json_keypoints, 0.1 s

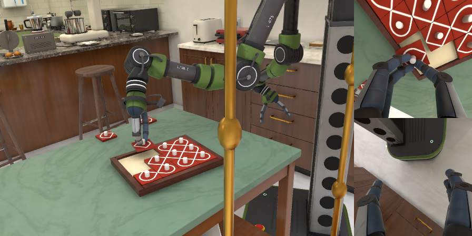R 128 -356 611, -29 33 -90, 96 9 -28, 126, tips 0 -75 146, 12 74 147, -12 74 147. L 477 564 882, 1 0 -100, -23 97 0, 2, tips 0 11 145, 12 -13 147, -12 -4 145. Base. Camera 49 1359 1293, 33 -87 -36, -94 -33 -7
{"right": {"points": [162.5, -395.1, 718.6, 57.7, -362.1, 630.9, 197.5, -349.1, 590.5], "thumb": [0.0, -74.8, 145.6], "index": [11.5, 73.6, 146.7], "middle": [-11.5, 73.6, 146.7]}, "left": {"points": [476.1, 563.9, 1001.8, 474.6, 575.1, 881.8, 479.7, 553.7, 881.8], "thumb": [0.0, 10.7, 145.2], "index": [11.5, -12.5, 146.9], "middle": [-11.5, -4.3, 145.4]}, "base": [0.0, 0.0, 0.000]}

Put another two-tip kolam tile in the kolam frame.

{"right": {"points": [162.6, -395.0, 718.6, 57.9, -362.1, 631.0, 197.6, -349.1, 590.5]}, "left": {"points": [464.4, 566.4, 988.0, 461.5, 575.8, 868.0, 467.6, 556.7, 868.0], "thumb": [0.0, 7.2, 144.0], "index": [11.5, -7.6, 145.6], "middle": [-11.5, -4.8, 145.4]}, "base": [0.1, 0.0, 0.000]}
